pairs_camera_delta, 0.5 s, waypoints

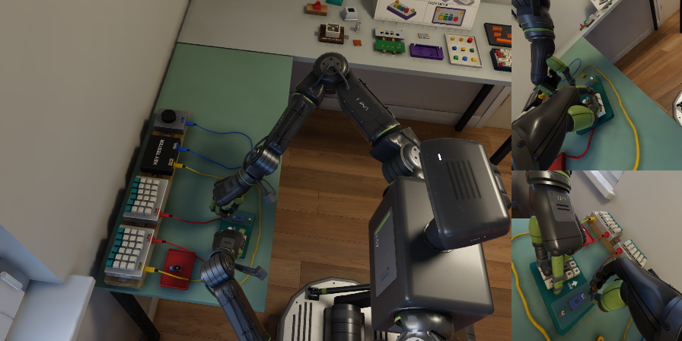R -83 120 1222, -7 58 82, -94 23 -24, 7, tips 15 37 123, 23 59 125, 7 61 125, -10 40 62, -21 40 56. L -61 234 1192, -2 46 89, -17 87 -45, 0, tips 33 -78 94, 29 -112 121, 6 -40 64, -10 -38 59, -22 -38 55. Base. Camera 1140, 4 -55 -84

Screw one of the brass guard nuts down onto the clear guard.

R: position x=-2 y=+2 z=+1 rotation rx=-0.4 ry=+30.9 rz=+45.2 grip=-7 thumb thumb_x=+2 thumb_y=+12 thumb_z=-4 index index_x=-1 index_y=-6 index_z=-2 middle middle_x=-1 middle_y=-9 middle_z=-3 ring ring_x=+0 ring_y=+0 ring_z=-4 little little_x=+0 little_y=+1 little_z=-4 | L: position x=-1 y=+12 z=+11 rotation rx=-3.8 ry=-0.9 rz=+0.1 thumb thumb_x=+0 thumb_y=-1 thumb_z=+0 index index_x=-3 index_y=+19 index_z=+5 ring ring_x=+0 ring_y=+0 ring_z=+0 little little_x=+0 little_y=+0 little_z=+0 | base forward=+0 left=+0 turn_left=+0.0
